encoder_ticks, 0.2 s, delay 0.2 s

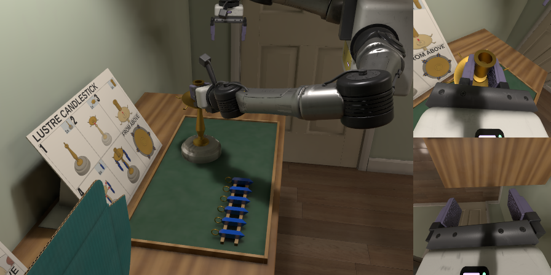R joints 100 17 -79 94 -80 100 -20, 494 -3 287, 2 3 -100, 99 15 3, 94. L joints -58 101 44 113 8 17 -102, 526 333 223, 64 -74 -21, -75 -66 -1, 28. Torso joints 385. Base. Camera 286 1350 676, 18 -84 -50, -98 -20 -3
3187,2240,1145,3118,1136,3191,1824,94,1393,3197,2551,3332,2137,2244,885,28,385,0,0,2048

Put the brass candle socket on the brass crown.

3189,2241,1146,3117,1138,3193,1823,94,1403,3204,2524,3332,2198,2245,821,0,383,0,0,2048
